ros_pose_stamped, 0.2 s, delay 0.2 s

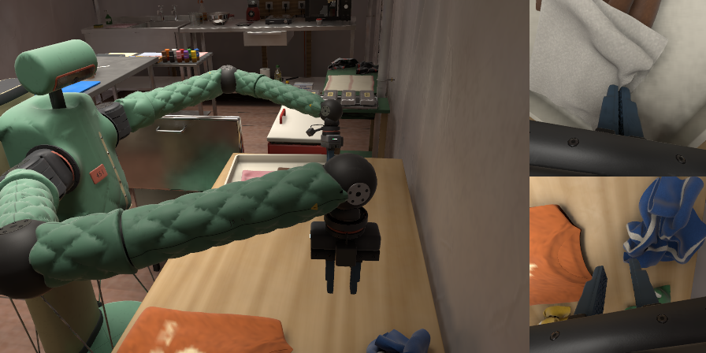R 858 -568 222, -1 0 -100, 100 0 -1, 29. L 879 308 28, 0 -34 -94, -23 91 -33, 2. Base. Camera 799 -1165 746, -10 88 -46, 99 9 -4
right_pose: {position: {x: 0.8576, y: -0.5681, z: 0.2219}, orientation: {x: -0.708, y: -0.707, z: 0.001, w: 0.003}}
right_gripper: {position: 0.0290}
left_pose: {position: {x: 0.8793, y: 0.3079, z: 0.0280}, orientation: {x: 0.116, y: -0.978, z: 0.171, w: 0.020}}
left_gripper: {position: 0.0020}
base: {forward: 0.0000, left: 0.0000, turn_left: 0.000}

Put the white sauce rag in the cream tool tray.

right_pose: {position: {x: 0.8576, y: -0.5683, z: 0.2218}, orientation: {x: -0.708, y: -0.707, z: 0.001, w: 0.003}}
left_pose: {position: {x: 0.8795, y: 0.3078, z: 0.0276}, orientation: {x: 0.116, y: -0.978, z: 0.171, w: 0.021}}
left_gripper: {position: 0.0170}
